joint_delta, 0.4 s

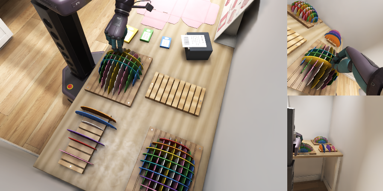R joints -23 35 -10 128 110 -44 -24, 402 -67 124, 4 -17 -99, 22 -96 17, 0, tips 15 44 124, 24 52 126, 6 53 125, -9 40 61, -21 39 55. Torso joints 742. Base. Camera 778 -460 754, -23 38 -90, 82 57 3

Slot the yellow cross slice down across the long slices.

R498524498497485510525500t501506498i499496499m500498499r499501499l500501500 B500500500
